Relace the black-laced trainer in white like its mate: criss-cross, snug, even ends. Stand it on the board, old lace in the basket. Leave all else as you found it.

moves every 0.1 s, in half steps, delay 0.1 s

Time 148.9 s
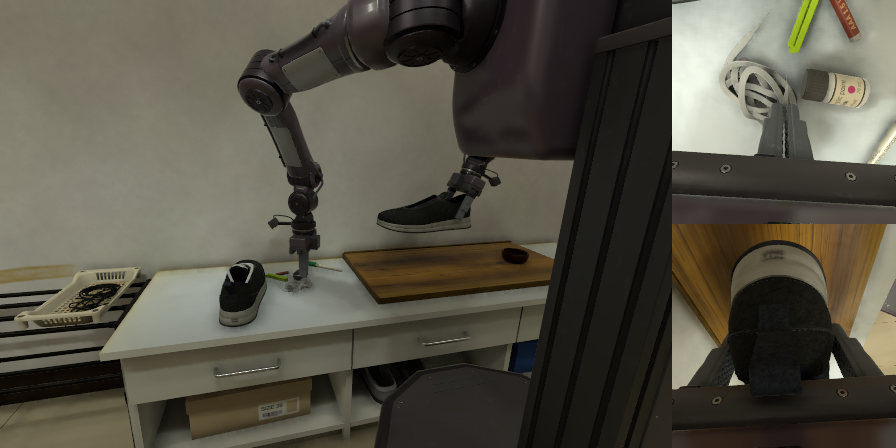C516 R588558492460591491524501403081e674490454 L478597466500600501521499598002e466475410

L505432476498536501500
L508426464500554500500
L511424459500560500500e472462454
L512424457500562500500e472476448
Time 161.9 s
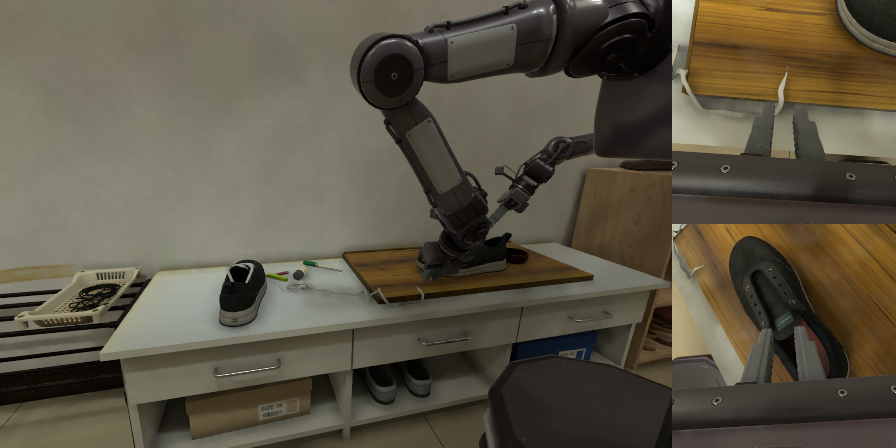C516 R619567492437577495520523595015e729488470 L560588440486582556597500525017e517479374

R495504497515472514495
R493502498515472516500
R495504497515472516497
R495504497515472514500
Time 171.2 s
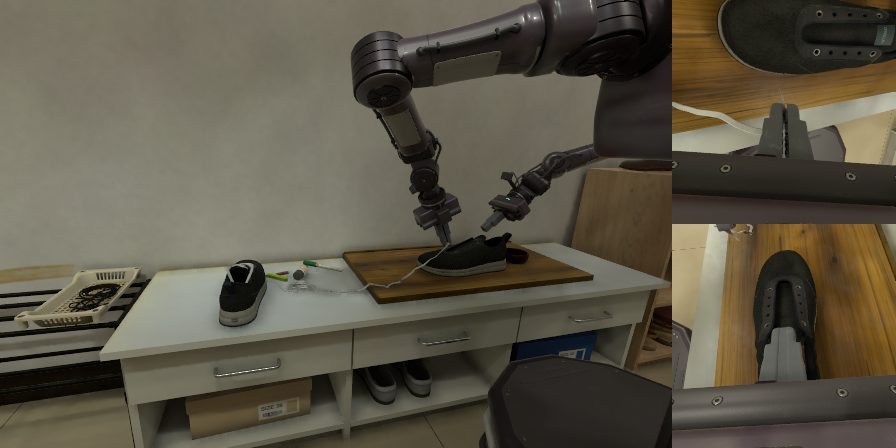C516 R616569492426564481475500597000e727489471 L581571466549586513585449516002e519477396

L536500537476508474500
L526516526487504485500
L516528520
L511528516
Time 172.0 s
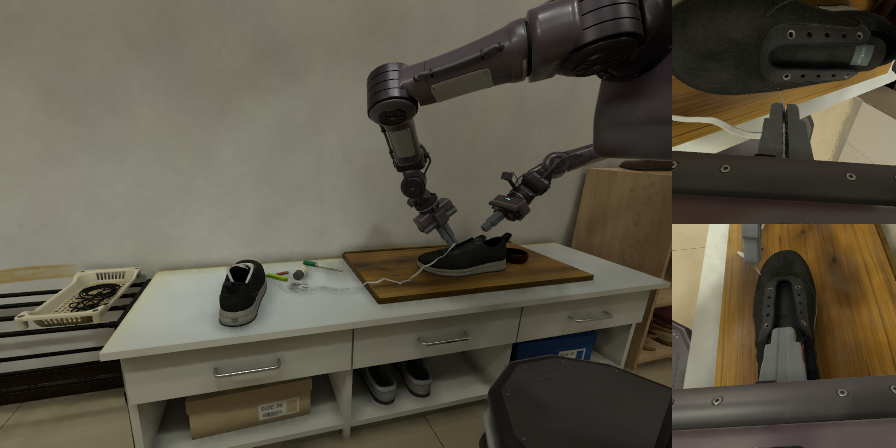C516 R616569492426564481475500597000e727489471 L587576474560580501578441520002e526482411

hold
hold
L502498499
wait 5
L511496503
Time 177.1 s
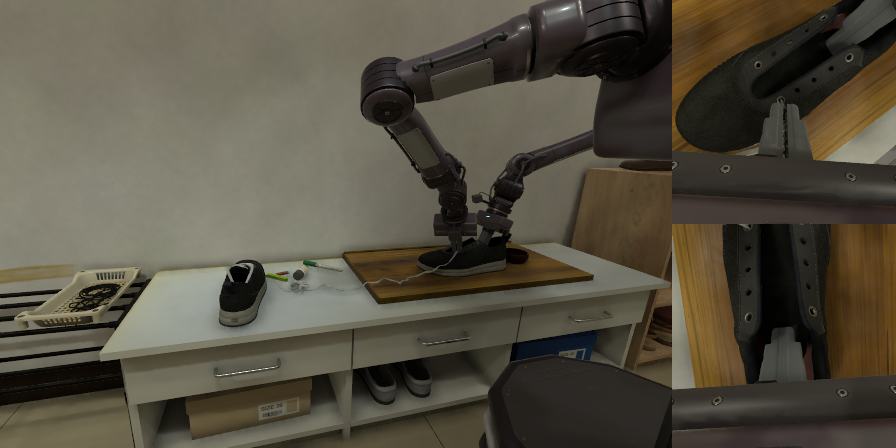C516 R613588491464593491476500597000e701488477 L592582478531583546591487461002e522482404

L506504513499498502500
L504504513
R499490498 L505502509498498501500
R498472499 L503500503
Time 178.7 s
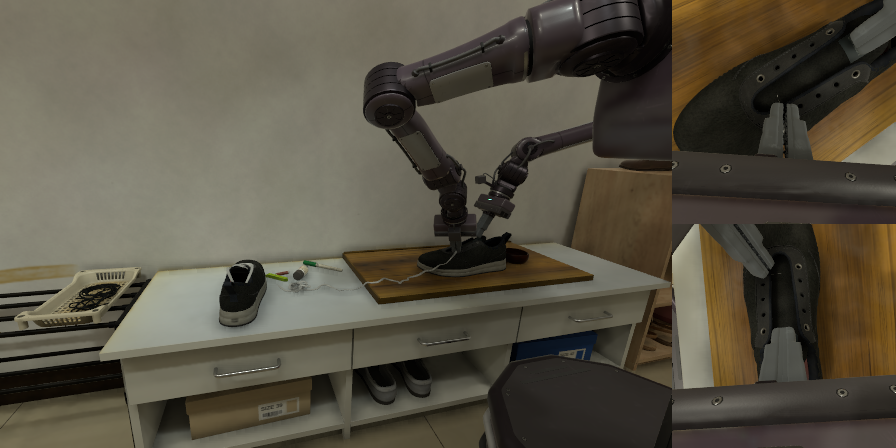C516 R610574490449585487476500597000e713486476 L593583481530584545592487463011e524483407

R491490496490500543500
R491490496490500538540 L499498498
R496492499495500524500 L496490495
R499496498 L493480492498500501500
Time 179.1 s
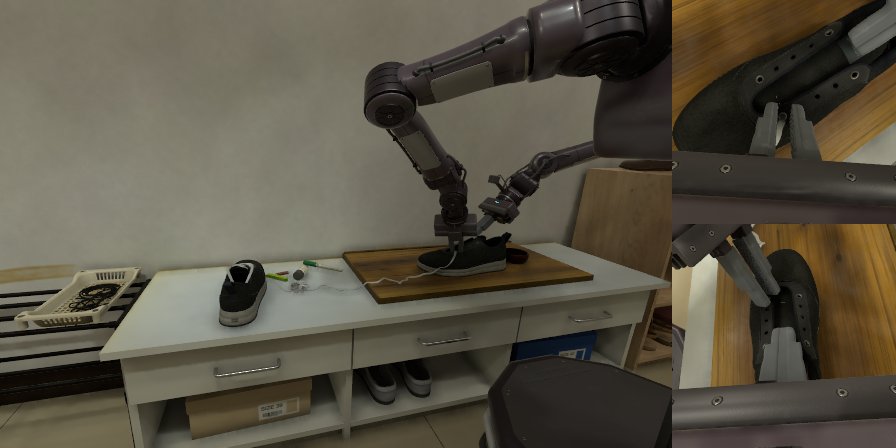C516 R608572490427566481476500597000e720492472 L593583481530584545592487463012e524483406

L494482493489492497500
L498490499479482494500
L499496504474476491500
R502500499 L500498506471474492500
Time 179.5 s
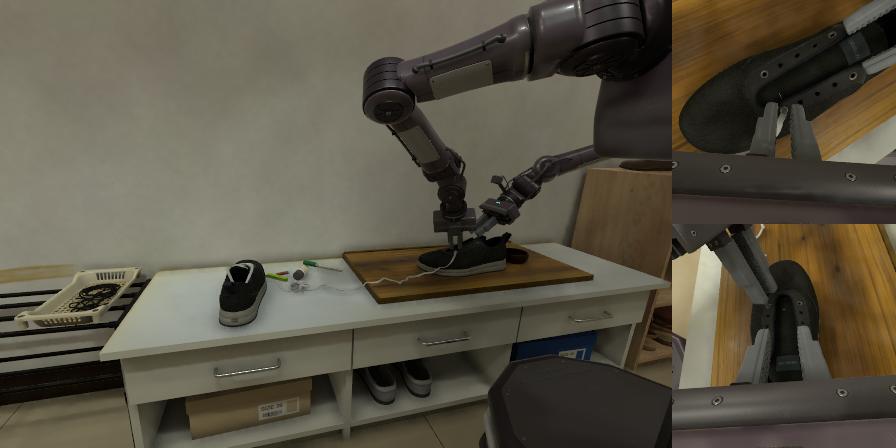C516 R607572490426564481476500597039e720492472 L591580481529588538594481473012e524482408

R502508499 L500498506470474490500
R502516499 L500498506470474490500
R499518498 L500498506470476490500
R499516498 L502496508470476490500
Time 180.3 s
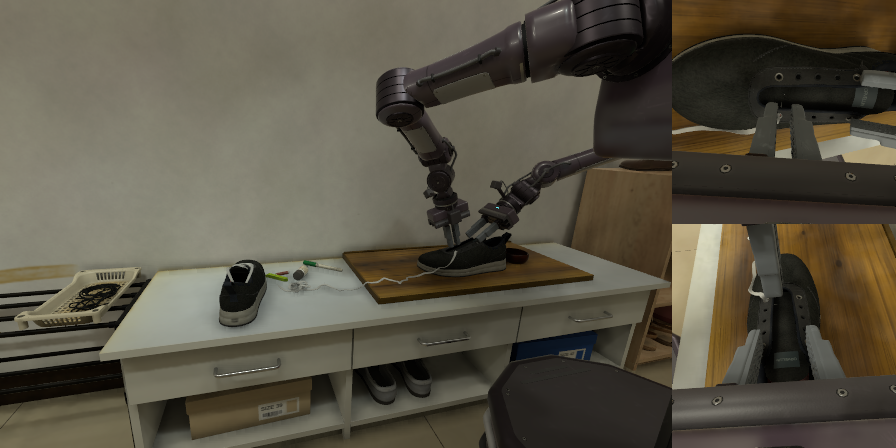C516 R607575490425564481476500597040e719494472 L591579484533594509591466522012e532483421

L502498499
R504504499
L500500500
L502510506502498501500
L505518511504496501500
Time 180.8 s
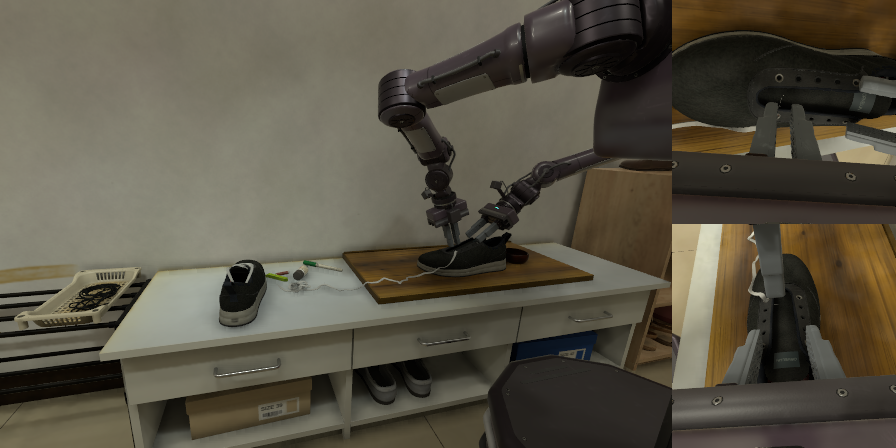C516 R607575490425564481476500597040e719494472 L591580484533594508591466523012e533483421

L505520509
L506516505
L506514500
L506514500
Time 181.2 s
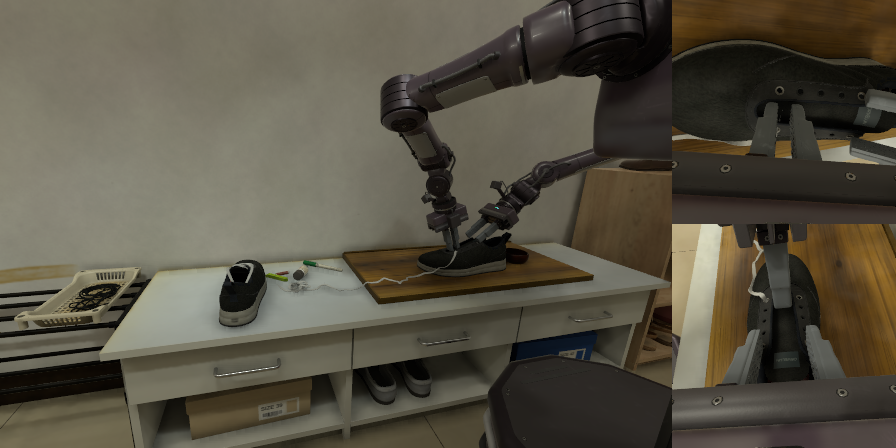C516 R607575490425564481476500597040e719494472 L593584486533594510591466524012e534486422

hold
hold
L502500499500500500488e504494507
hold
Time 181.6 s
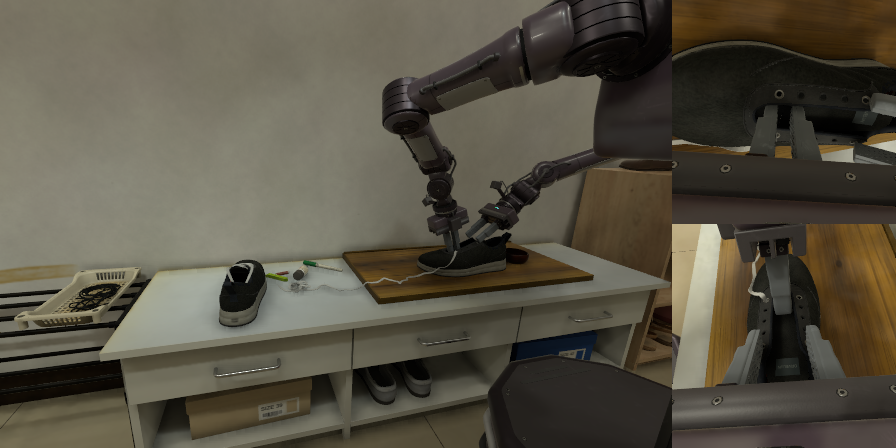C516 R607575490425564481476500597040e719494472 L593585486532594510591466524012e535486423

hold
hold
hold
hold
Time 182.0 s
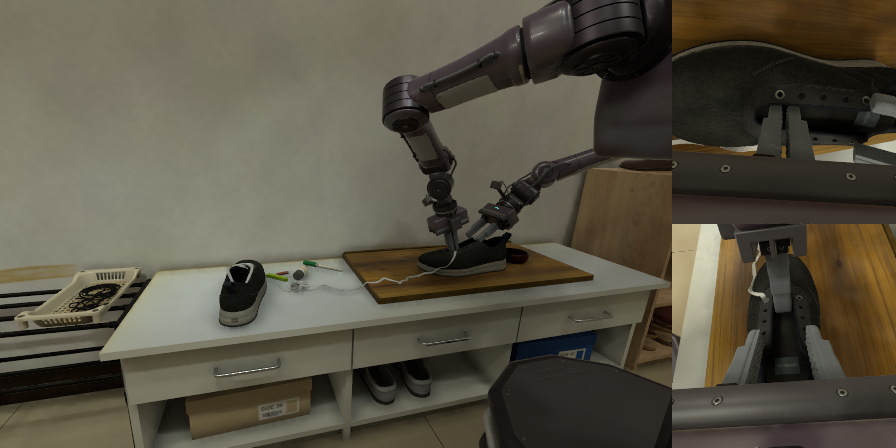C516 R607575490425564481476500597040e719494472 L593586486532594510591466524002e535485423

hold
hold
L500496500516496504500
L498492501529490508500
L496488499536486508500
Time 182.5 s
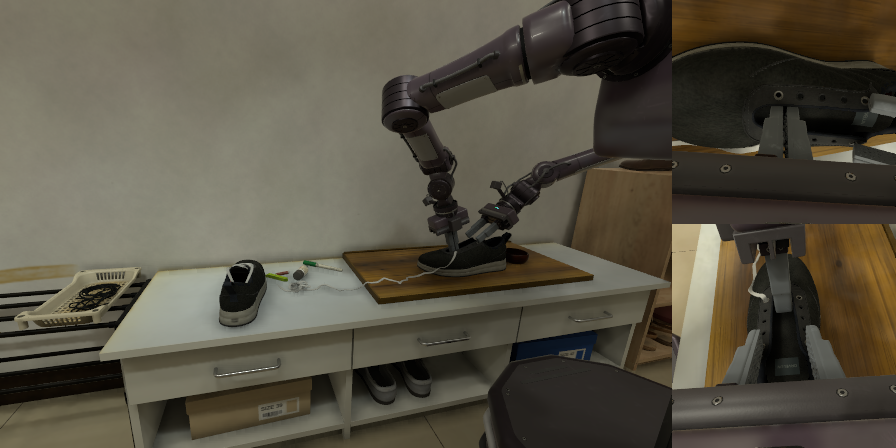C516 R607575490425564481476500597040e719494472 L593585486530594518591466523002e532486419

L494486502536486508500
L494484508536486510500
L489484514532486509500
L477480515519476501500
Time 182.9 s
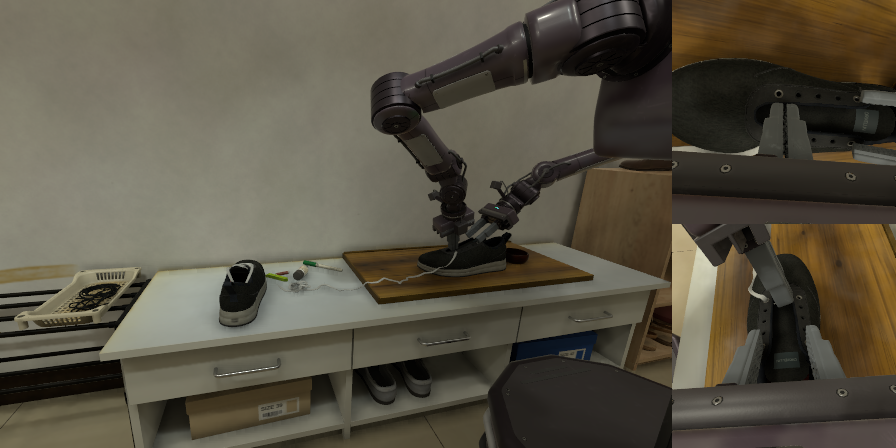C516 R607576490425564481476500597040e719494472 L592582488520587545591466524002e527487410

L467478514504466493500
L458474512495460489500
L455474509492456488500
L449470503499454490500
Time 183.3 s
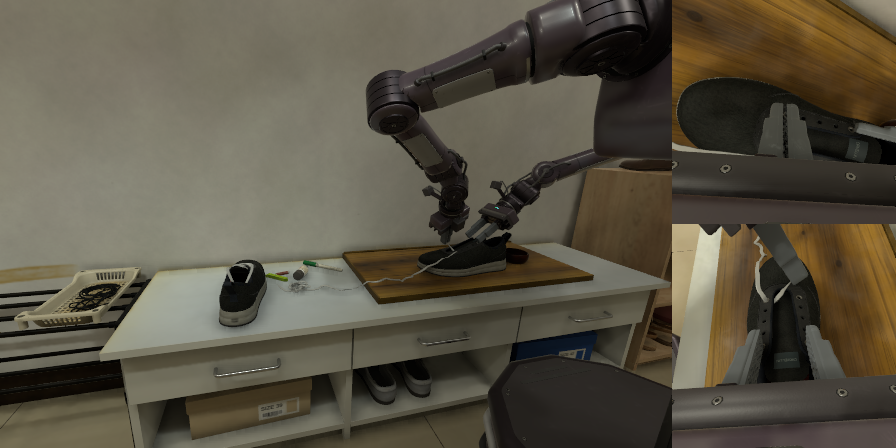C516 R607576490425564481476500597040e719494472 L584577491512585552580461546002e525486406

L443466496507452496500
L433462486513450502500
L432460480518450505500e483486463
L431460479518452505500e486486467
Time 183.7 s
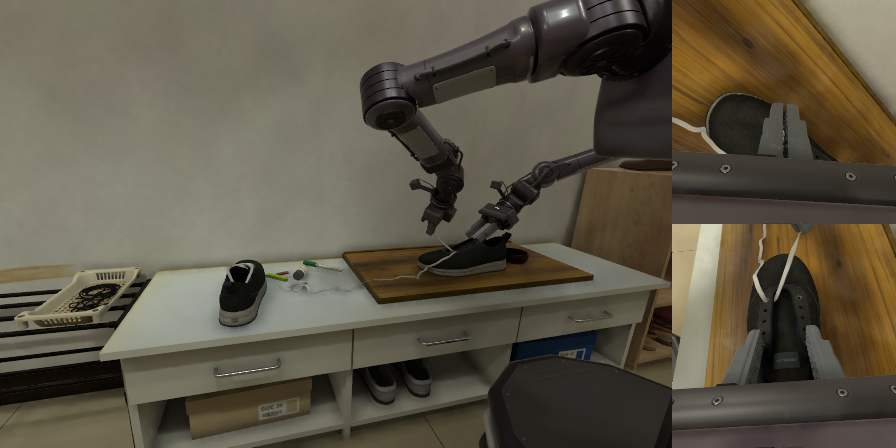C516 R607576490425564481476500597040e719494472 L570570489493581558556455569002e521483398

L429458479518454505500e488488466
L425454478514466504500
L421452479507482504500
L418450482503490503500
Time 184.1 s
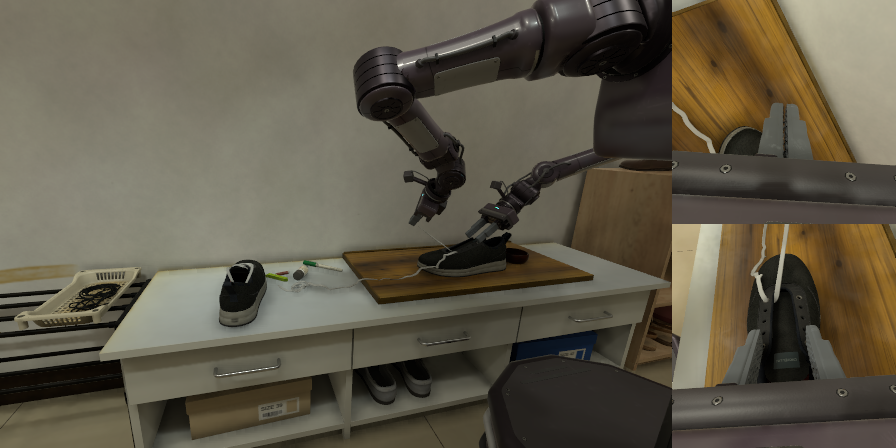C516 R607576490425564481476500597040e719494472 L553560484473573562536448577002e517478387

L418450482501494504500
L418448482503494503500
L418448482503494503500
L418448482503492503500
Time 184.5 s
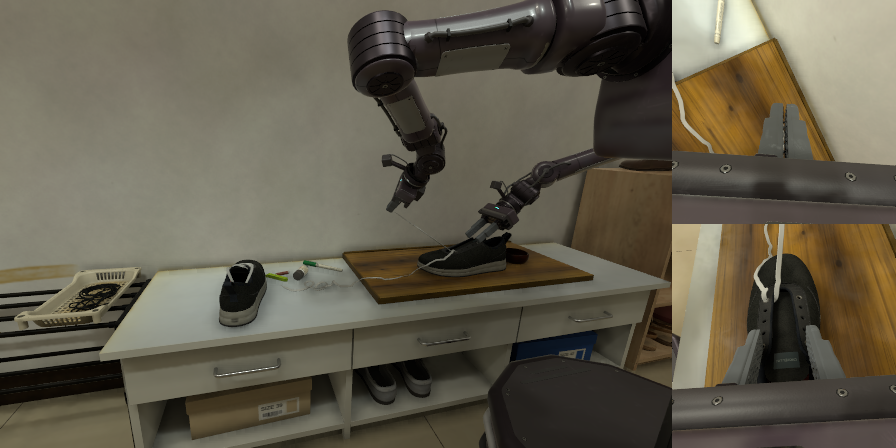C516 R607576490425564481476500597040e719494472 L535549481468571562533447578002e516471374

L417448481503492503500
L417448481502492501500
L418448482502494501500
L418448482503494503500
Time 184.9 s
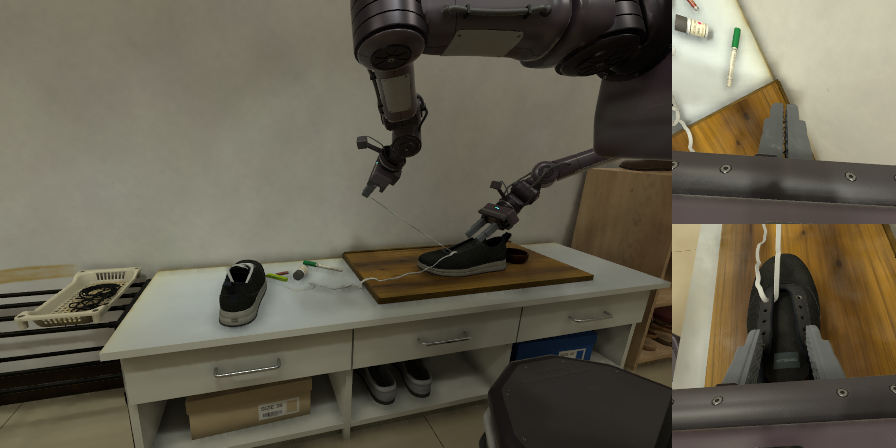C516 R607576490425564481476500597040e719494472 L516538477464570562529446579002e517465363

L418448482503492503500
L416446483503492503500
L420448482503494503500
L427454484502494501500
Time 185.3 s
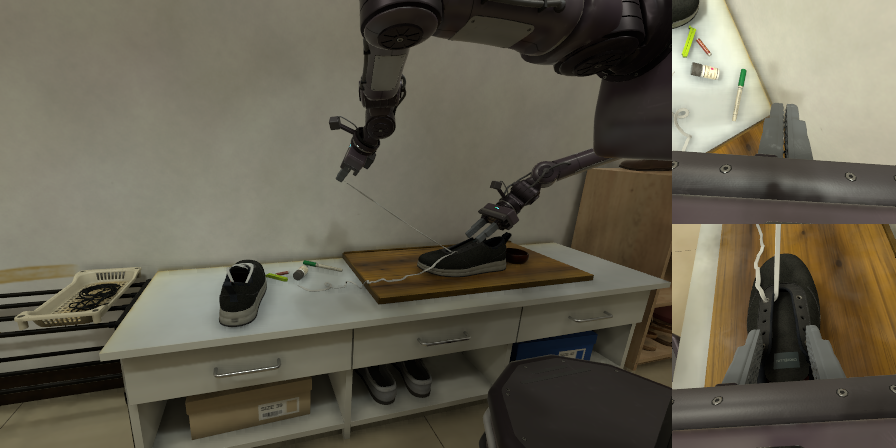C516 R607576490425564481476500597040e719494472 L497527473459568561526445579002e519461355

L436458488501494502500
L452466491e501506496
L465476494
L482486497
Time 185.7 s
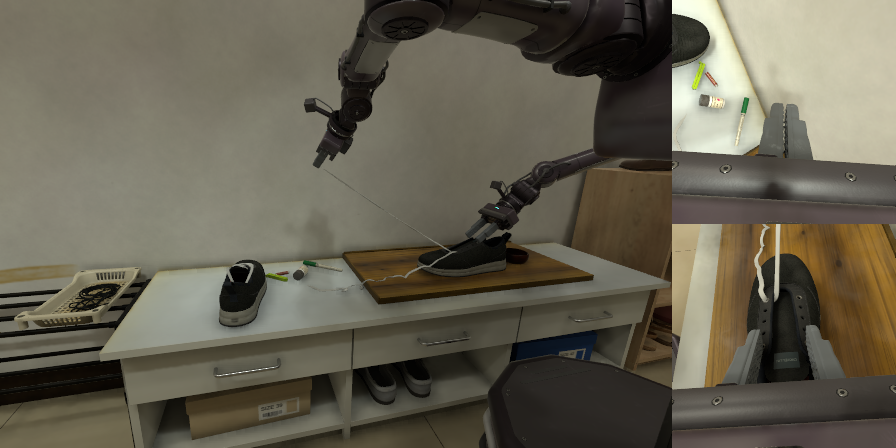C516 R607576490425564481476500597040e719494472 L484519471457567560525444579002e519462353

hold
hold
L502498499
hold
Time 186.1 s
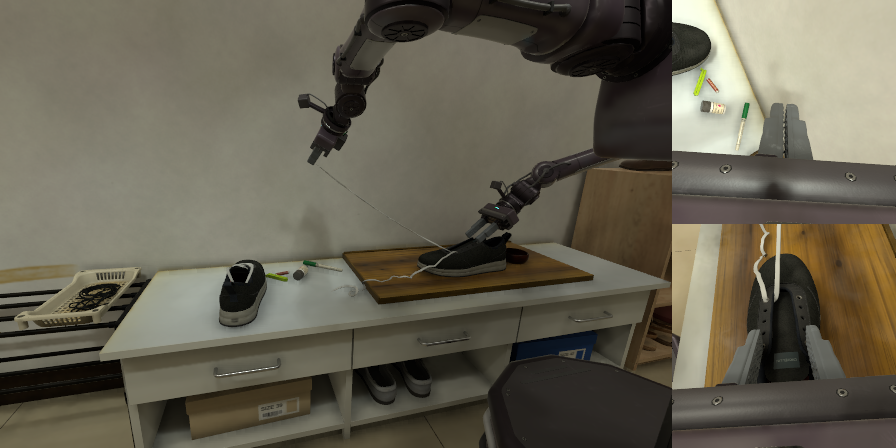C516 R607576490425564481476500597040e719494472 L483518470456567560524444579002e519462353

hold
hold
hold
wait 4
L508516456503490495500
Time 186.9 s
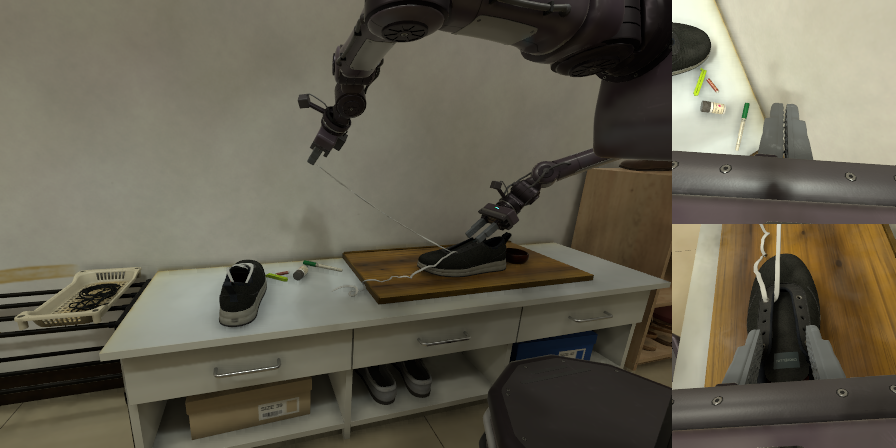C516 R607576490425564481476500597040e719494472 L483518470457567560524444579002e519462353

L513536415505480490500
L514540400505478490500
L517542401505478488500e534484438
L515544402505478488500
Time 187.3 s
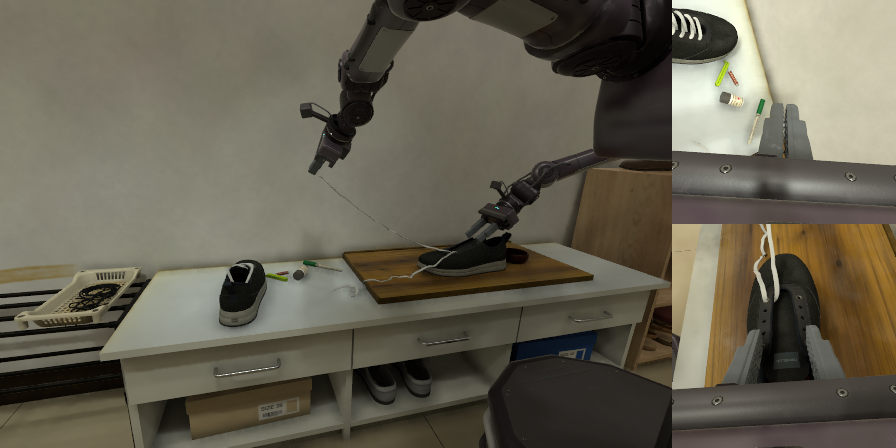C516 R607576490425564481476500597040e719494472 L485526453453568556509441580002e526457339

L515544402503478489500
L517546403500480485500
R504500499 L519550409496484480500e533486463
R504488499 L523560416483492472500
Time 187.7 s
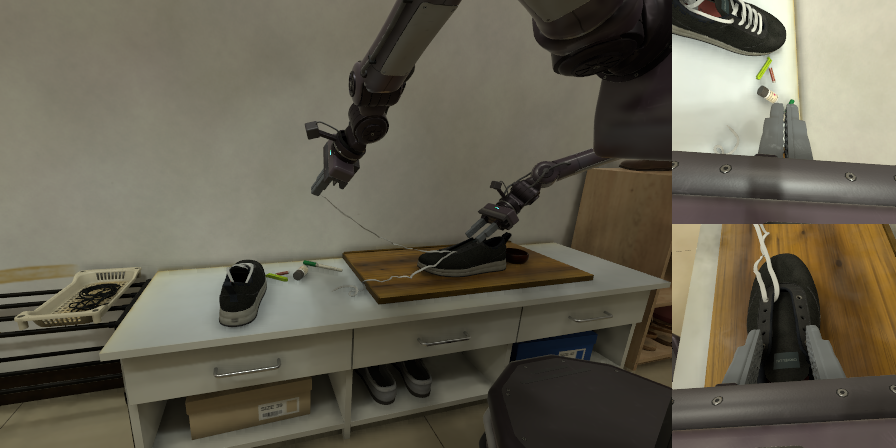C516 R607576490425564481476500597040e719494472 L488536431452573549490440579002e535452328

R511472501499498498490 L531566422468500461500
R532464509500498500460e526470503 L534568425462502455500
R554470513 L534568425461502453500
R540484507 L536566425461504453500e464516542
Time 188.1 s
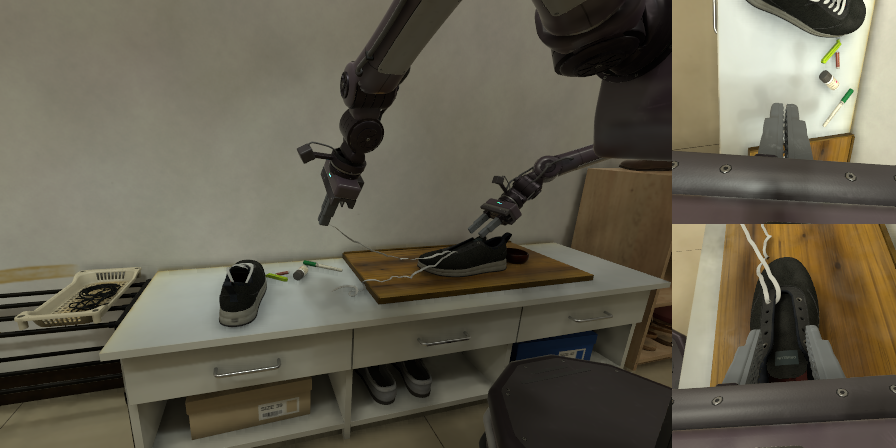C516 R612570491426564481475500597036e725489472 L495551414476593530475465590002e532451332

R513494502 L537564429464506456500e464520546
L542558452472516469500
L550550477480530483500
L557538508493546498500
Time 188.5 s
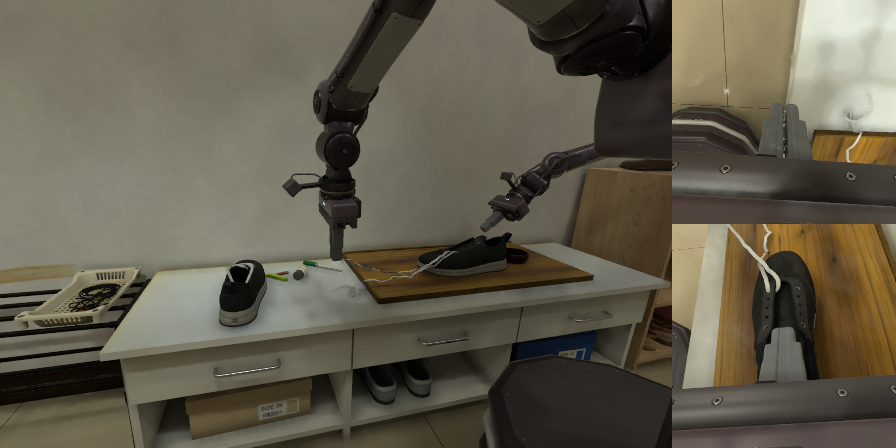C516 R615569492426564481475500597000e726489471 L503565402505600507478495597002e525455341

L563532531503556510500
L567530543506560515500
L565530545508562514500
L565530543510562514500
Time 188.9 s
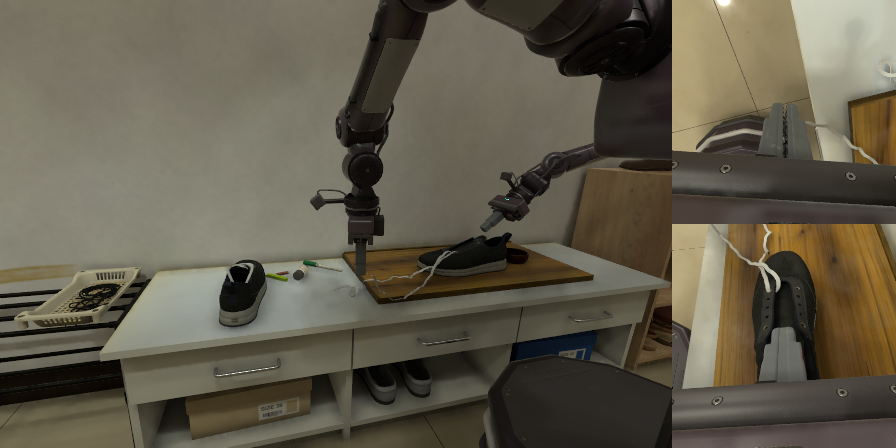C516 R615569492426564481475500597000e726489471 L517573409501600506521494598002e522457347

L565530543510562514500
L567530545508560514500
L567530545508560514500
L567530545508562514500
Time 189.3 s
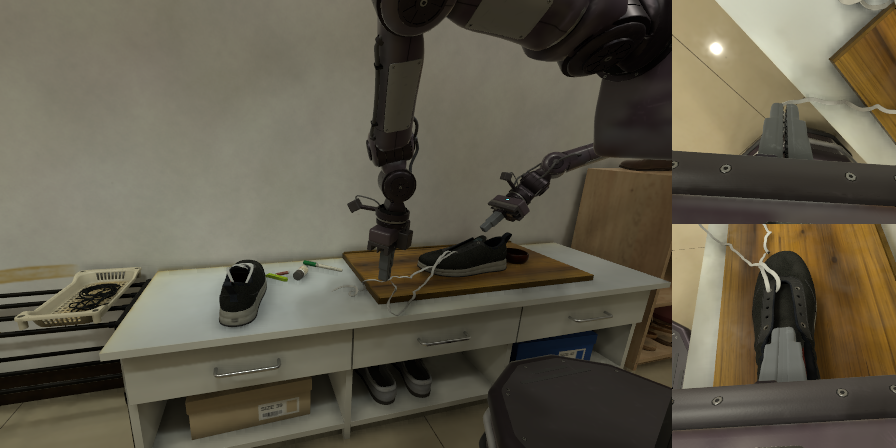C516 R615569492426564481475500597000e726489471 L532580419495599513564493576002e518462356

L567530543508562514500
L565530543508562514500
L557532546508558512500
L537540541505538509500
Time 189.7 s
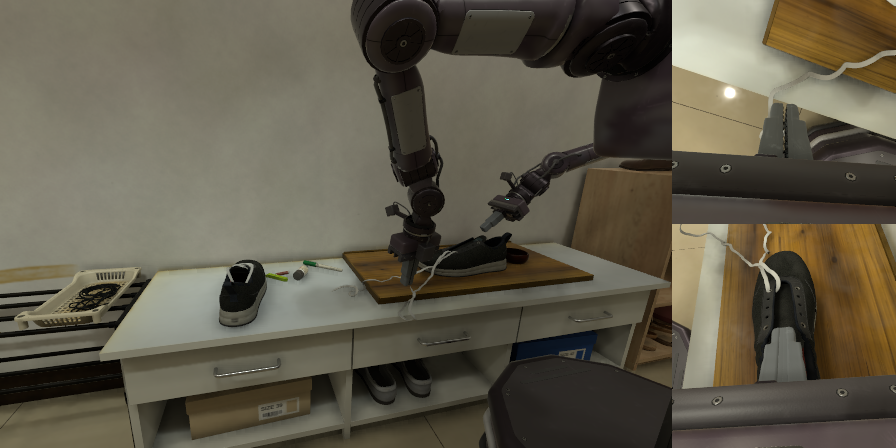C516 R615569492426564481475500597000e726489471 L546587429493597522593498538002e516471366

L518546539504518505500
L503548539e502538549
L493542542e504532551
L487526548
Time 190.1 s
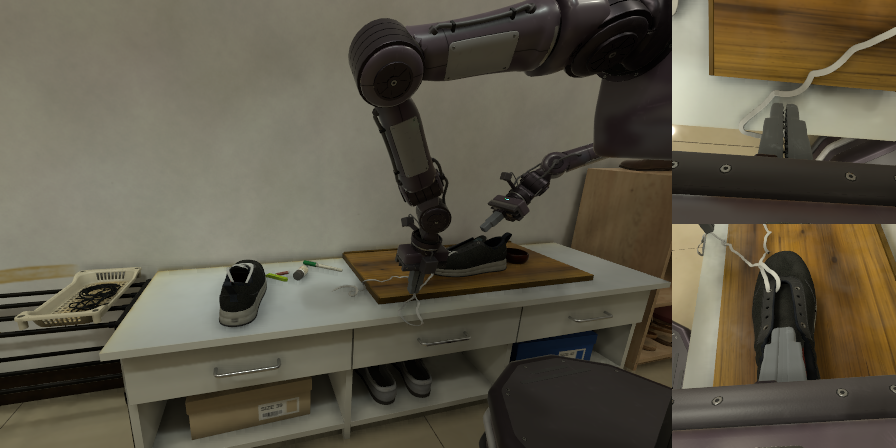C516 R615569492426564481475500597000e726489471 L549598438493597525597500525002e517480377

L486508552500500500500
L487498554
L487496550500500500511
L494498531
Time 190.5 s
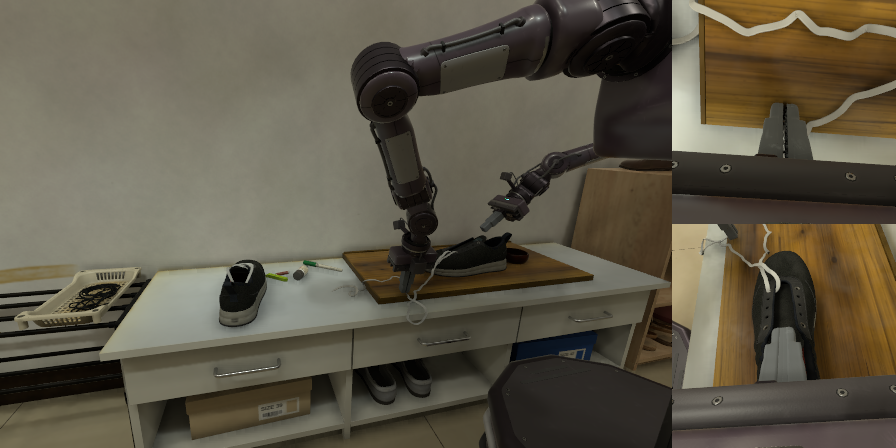C516 R615569492426564481475500597000e726489471 L546600449493597525597500525002e518483384

L498498509
hold
hold
hold
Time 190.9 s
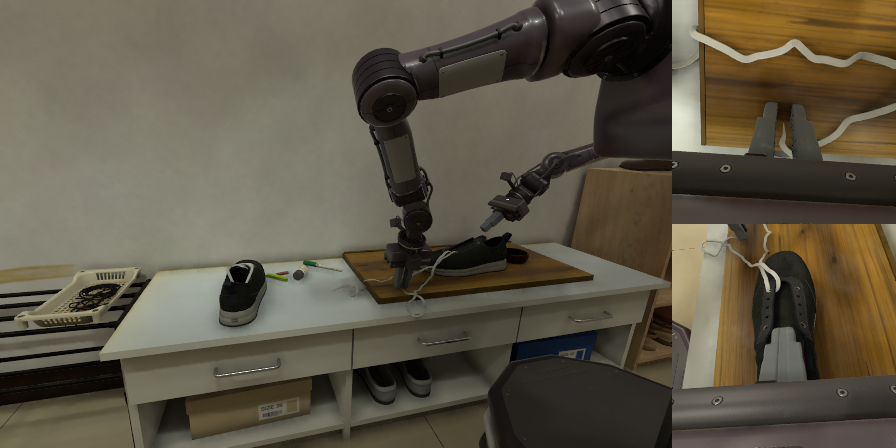C516 R615569492426564481475500597000e726489471 L545600452493597525597500525013e518483385

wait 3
L492474502501490502500
L483456505502476506500
L474466510505460509500
L465486510503448512500
